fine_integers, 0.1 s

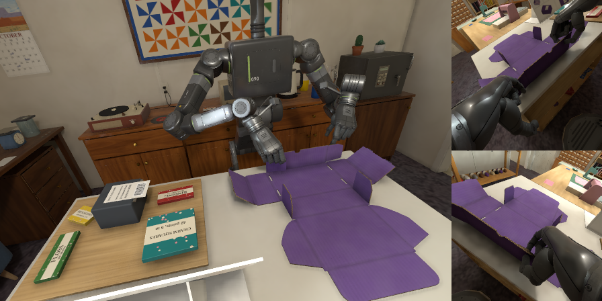R 434 -71 45, -10 30 -95, 98 17 -5, 1, tips 18 35 105, 19 57 107, 7 46 62, -10 43 56, -22 42 50. L 362 167 54, -16 -27 -95, -93 37 5, 45, tips 15 -6 121, 15 -88 122, 6 -44 74, -10 -40 66, -21 -39 60. Base. Camera 1023 -314 458, -87 9 -49, 16 98 -10
43420,-7125,4505,-18500,-21839,-2412,97,1839,3520,10498,1861,5655,10704,666,4578,6230,-982,4323,5566,-2175,4183,5049,36194,16686,5430,16114,-23482,1872,4549,1466,-557,12105,1466,-8838,12183,600,-4374,7448,-978,-4045,6627,-2144,-3876,5987,0,0,0

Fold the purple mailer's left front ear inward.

43304,-7123,4048,-18461,-21854,-2299,0,1851,5119,9594,2153,4124,9760,670,4538,6243,-993,4348,5550,-2104,4102,5099,37809,17783,5478,16219,-23417,1893,4534,1470,-541,12102,1477,-8768,12162,599,-4372,7512,-983,-3980,6554,-2105,-3924,5950,3,1,2
